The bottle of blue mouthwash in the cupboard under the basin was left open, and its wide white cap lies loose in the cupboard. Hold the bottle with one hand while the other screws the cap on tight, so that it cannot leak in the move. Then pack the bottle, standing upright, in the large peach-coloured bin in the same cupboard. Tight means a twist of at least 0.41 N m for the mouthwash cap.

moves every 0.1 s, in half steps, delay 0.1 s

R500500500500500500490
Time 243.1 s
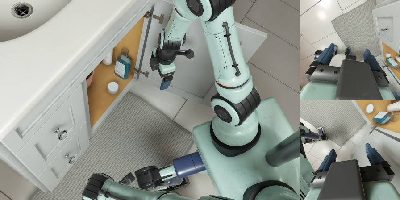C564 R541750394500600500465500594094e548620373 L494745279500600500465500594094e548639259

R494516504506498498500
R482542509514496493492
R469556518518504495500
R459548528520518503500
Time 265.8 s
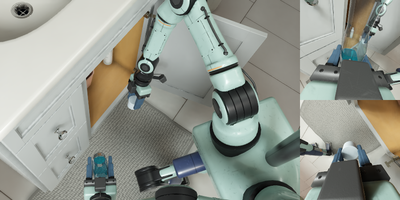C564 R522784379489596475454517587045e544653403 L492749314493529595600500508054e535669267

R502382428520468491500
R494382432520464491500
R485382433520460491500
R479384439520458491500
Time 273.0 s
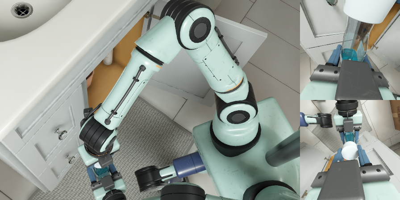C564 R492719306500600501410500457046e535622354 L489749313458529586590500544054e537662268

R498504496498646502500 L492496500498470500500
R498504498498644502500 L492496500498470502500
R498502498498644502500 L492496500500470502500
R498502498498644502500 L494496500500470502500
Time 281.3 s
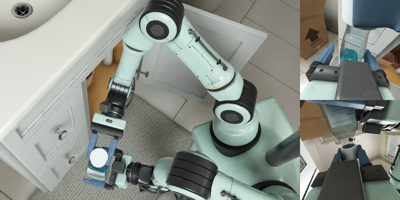C564 R491720304477517404597500477046e525638369 L484749309407529522523500597093e542658283

R497496512500502502500 L573478482
R490494536500508502500 L595470477
R490494568500514502500 L595470477
R501496598500522502500 L581474480
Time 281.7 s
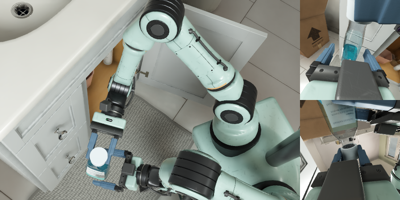C564 R491719305476517405597500475046e525637369 L493746306407529522523500597093e543655283

R524500615500526502500 L557482485
R554504617500530504500 L530490492
R576510612498530506500
R589512607498530508500
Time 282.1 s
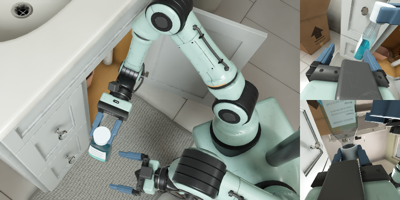C564 R495719325461517410592502460046e530636376 L505742304407529522523500597093e544652283

R591514605498528508500
R591514605500528508500
R591514605500528506500
R593514607498528506500
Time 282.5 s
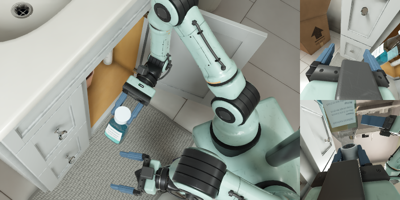C564 R509722342445514418583505445046e534640386 L505742304407529522523500597093e544652284

R591520605498530508500
R587532605495532510500
R571554594495536514500e545608598
R544582570491538516500e559634605
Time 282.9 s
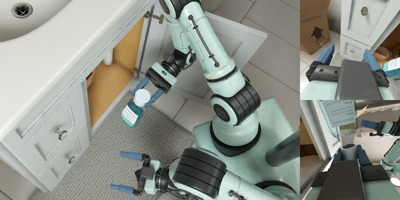C564 R524726360431510429572508431046e540652400 L505742304407529522523500597093e544652284

R510602543489540517500e575648600
R473614517487538519500e564660577
R445610509489538519500e561650555 L500500500
R421598522491540518500e542632530 Le500500498
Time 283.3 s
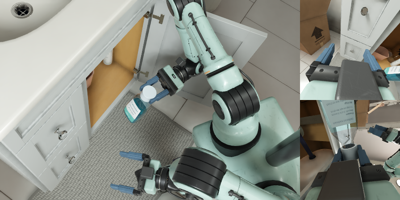C564 R525742367416498445554510417046e550677414 L505742304407529522523500597093e544652284

R407578547493546516500
R398558571495548514500e522574507
R393540587497548512500e528552507
R393526601499548510500e522534505
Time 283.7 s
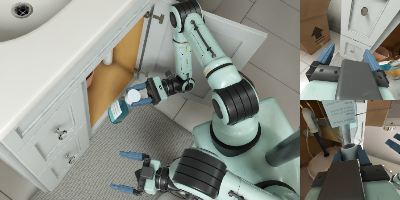C564 R510755375406489468531510405046e555693416 L505742304407529522523500597093e544652283

R392516609500548508500
R394510611500548508500
R394510611500548508500
R396510611499548510500
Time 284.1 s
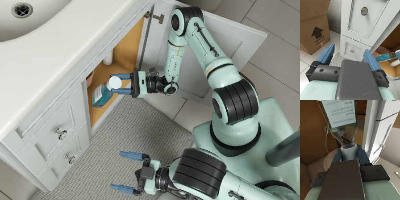C564 R493759392401484495504511401046e556697416 L505742304407529522523500597093e544652283

R398508609501546510500
R403508603502544508500
R413506592500540508500
R428504572500532506500
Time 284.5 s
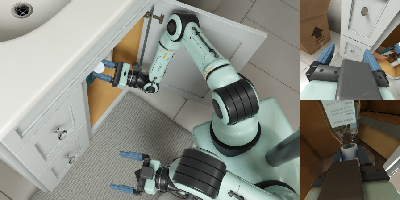C564 R477761410404479521477511403046e553704413 L505742304407529522523500597093e544652283

R449502549500522504500
R471498527
R487496509500504502500
hold
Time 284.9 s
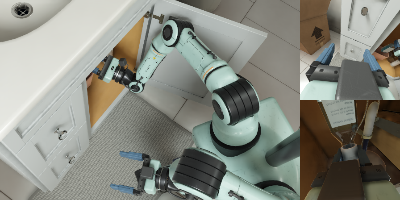C564 R469762418408478533465510407046e551707412 L505742304407529522523500597093e544652283

R498496500
hold
hold
hold
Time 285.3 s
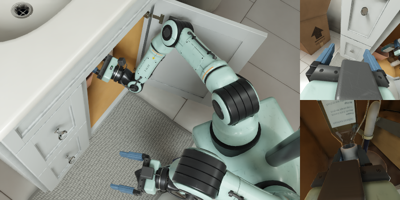C564 R468762419408478533464510407046e551707412 L505742304407529522523500597093e544652283

hold
R498496500
L500502500
hold
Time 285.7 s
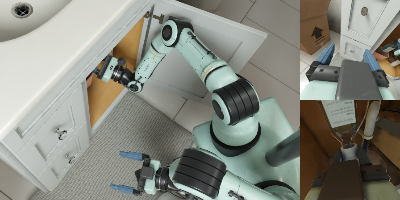C564 R468762419408478533465510407046e551706412 L505742304407529522523500597093e544652283

hold
hold
R486518507496500494500
R471542515491500487500
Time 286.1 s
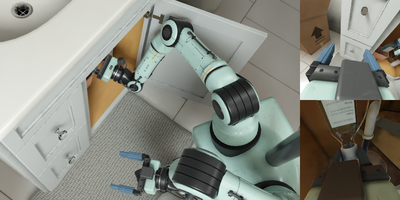C564 R468762418408478533465510407046e550706411 L505743304407529522523500597093e544652283

R457562522487500481500
R453568526485500477500
R451570527483500477500
R451570527483500475500
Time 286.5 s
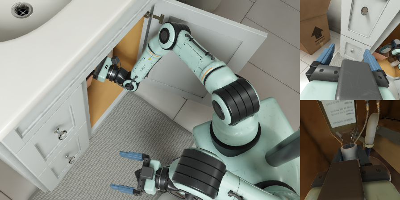C564 R462770421407488534466507406046e548709410 L505743304407529522523500597093e544652283

R453572526483500477500
R455568524485500477500
R463558520487500481500
R471544515489500485500
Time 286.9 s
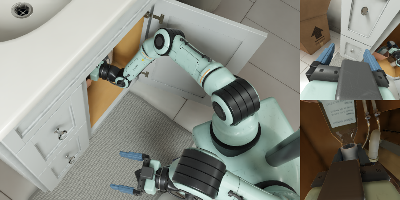C564 R453783426406507533467502406046e543714405 L505743304407529522523500597093e544652283

R481530511493502490500
R490522507
R494520504
R496518502
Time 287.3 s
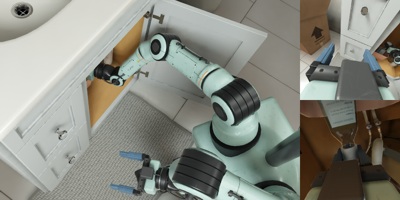C564 R450789428407514534466500406046e542717402 L505743304407529522523500597093e544652283

R498518500500498500500
R500516500
R502512500
R500506500500500500500
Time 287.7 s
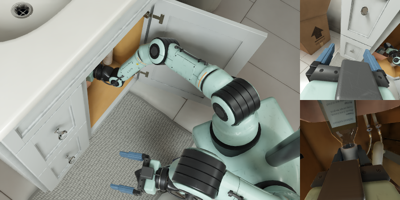C564 R450792428407514533467500406046e541719401 L505743304407529522523500597093e544652283

hold
hold
R500502498
hold
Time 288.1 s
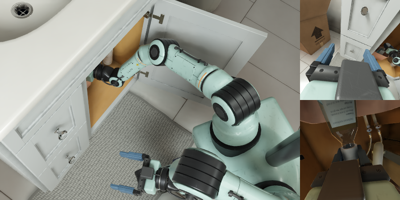C564 R450792428407514533467500406046e541720401 L505743304407529522523500597093e544652283

hold
R500502498500500500524
hold
hold
